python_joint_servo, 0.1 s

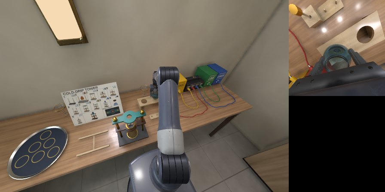R joints 18 63 55 0 62 -3, 623 -184 115, -1 0 -100, 26 97 0, 80. Torso joints 536. Base. Camera 19 127 803, 66 -22 -72, -31 -95 0
arm.servo_j([0.316, 1.098, 0.961, -0.001, 1.090, -0.058])
arm.gripper.move(0.080)
torso.move(0.536)
base.move(0.000, 0.000, 0.000)

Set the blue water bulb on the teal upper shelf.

arm.servo_j([0.309, 1.021, 0.984, 0.000, 1.143, -0.051])
arm.gripper.move(0.069)
